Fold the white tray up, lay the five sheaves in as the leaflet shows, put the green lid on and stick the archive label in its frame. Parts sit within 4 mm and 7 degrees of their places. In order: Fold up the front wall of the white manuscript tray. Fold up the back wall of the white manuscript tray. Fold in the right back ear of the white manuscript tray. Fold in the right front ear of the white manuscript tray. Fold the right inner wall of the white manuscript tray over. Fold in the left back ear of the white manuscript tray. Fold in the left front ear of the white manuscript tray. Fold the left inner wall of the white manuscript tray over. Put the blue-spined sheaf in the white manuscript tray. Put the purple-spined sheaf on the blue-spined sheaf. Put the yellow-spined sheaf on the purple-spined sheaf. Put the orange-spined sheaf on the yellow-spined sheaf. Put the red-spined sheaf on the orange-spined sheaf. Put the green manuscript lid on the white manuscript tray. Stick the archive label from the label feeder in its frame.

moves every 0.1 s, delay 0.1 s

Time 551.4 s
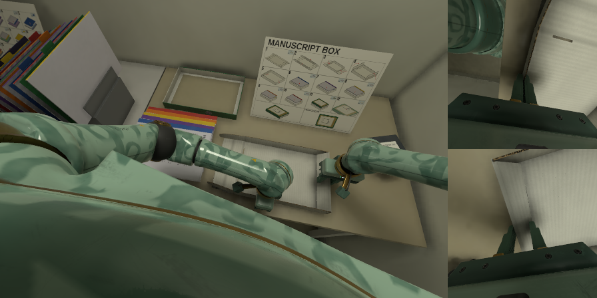C563 R590665297500600500403500524029e616559252 L532666285501600500523500597001e462597303

R501506499
hold
hold
R501501499500500499497
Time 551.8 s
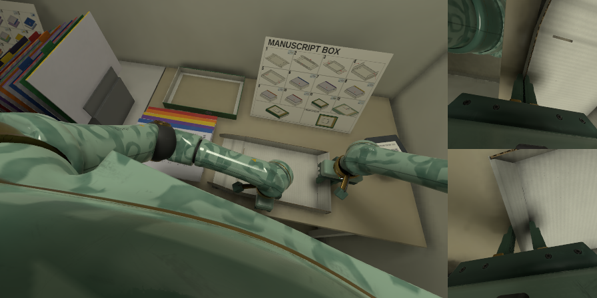C563 R590667297499600500403499524029e615560252 L532666285501600500523500597001e462597303

hold
R501500500
hold
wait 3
R501503500
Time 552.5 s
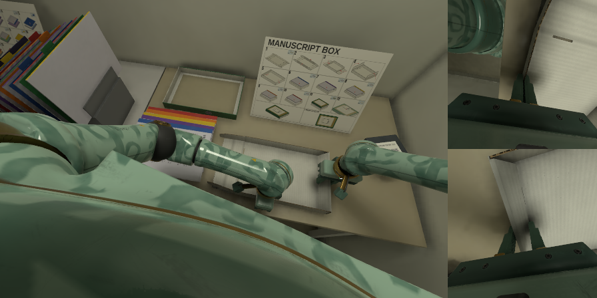C563 R590667297500600500403500524026e615560252 L532666285501600500523500597001e462596303

R501505500500500500497
R501506499
R501506499
hold
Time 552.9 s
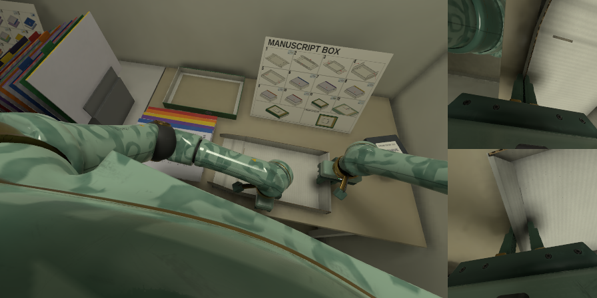C563 R590669297500600500403500524024e614561252 L532666285501600500523500597001e462597303

hold
R500501500
hold
R500500500
R501497499
R503494499500500500490
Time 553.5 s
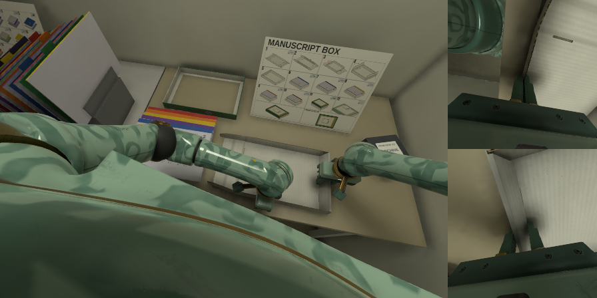C563 R590670297500600500403500524024e614562252 L532666285501600500523500597001e462597303

R504495499
R503497499
R503499500
hold
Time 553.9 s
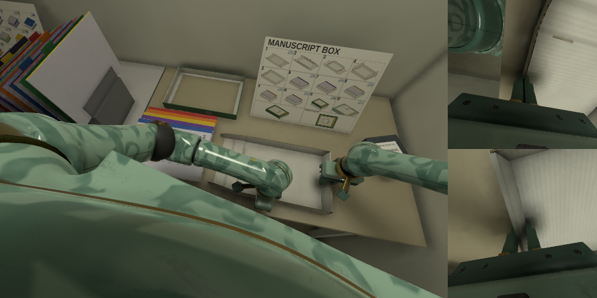C563 R591668296499600500403499524016e615561251 L532666285502600500523500597001e462597303

hold
R501499500500500499492
R501499500500500499492
R501499500500500499493
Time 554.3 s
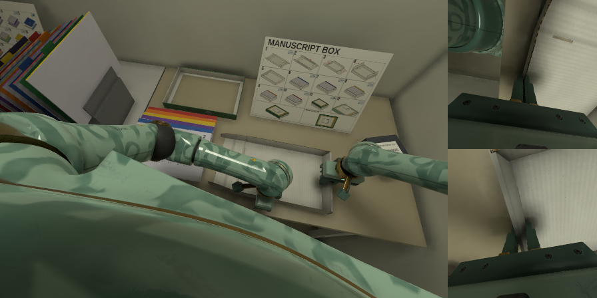C563 R592668296499600500403499524015e615561251 L532666285502600500523500597001e462597303

R500499500500500499495
hold
hold
hold
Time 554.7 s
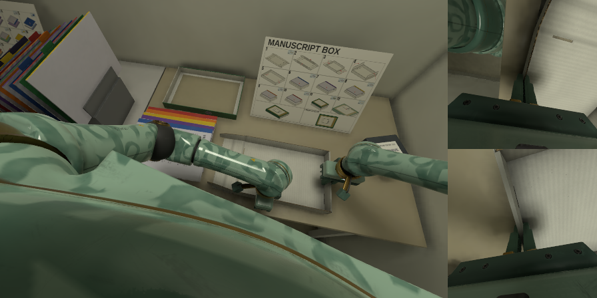C563 R592668296500600500403501524006e615561252 L531666285502600500523500597001e462597303

hold
R499499500500500501490
hold
hold
L500500500500500501524
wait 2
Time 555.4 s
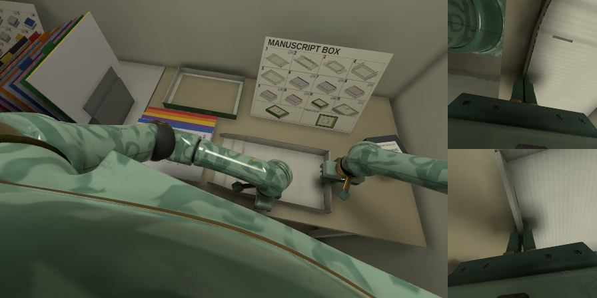C563 R592668297500600500403500523006e615561252 L532666285502600500523500597016e462597303

hold
L499497500
L499481500
R501499499 L499464501500499500500
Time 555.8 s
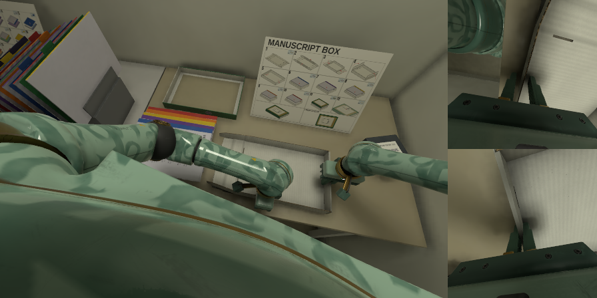C563 R592668296500600500403500524006e615561252 L531665286501600500523500597025e462596303

R506497498 L498461505499493500500
R512495496500499499500 L496468510499485500500
R516498495 L494470519498479500500
R515503495 L491471527498476500500
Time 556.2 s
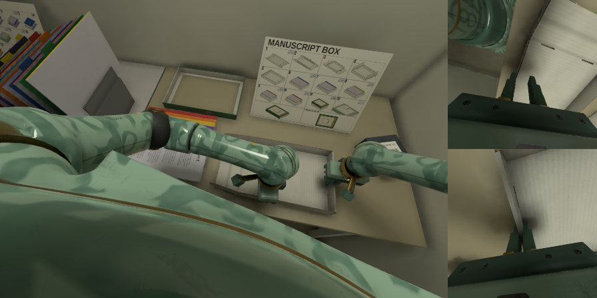C563 R595667295501600500403501523006e616560250 L530650289502600499509501600025e460593309

R509504497 L490473535498474500500
L489478539498474500475
L487483543498475499500
L487487544498476499500
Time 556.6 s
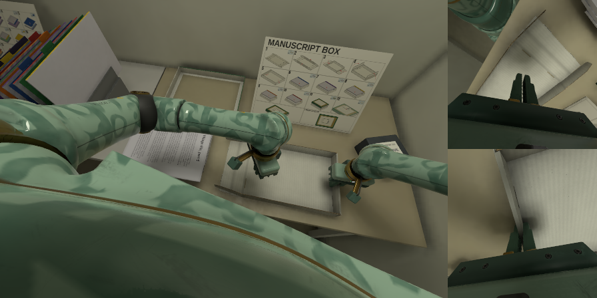C563 R599668294501600500403501523006e617560248 L526639304504600497472504596000e454587316

L487492546498476500500
L487496547498476500500
L487501546498476499500
L488505545499476499500
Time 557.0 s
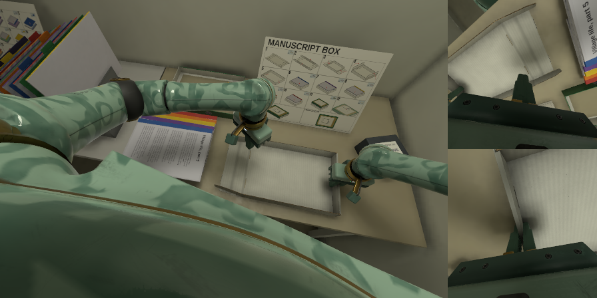C563 R599668294501600500403501523006e617560248 L521636323506600496440507580000e446582321

L488511544499475499500
L489515541498475499500
L489521538498474499500
L491525532499474499500
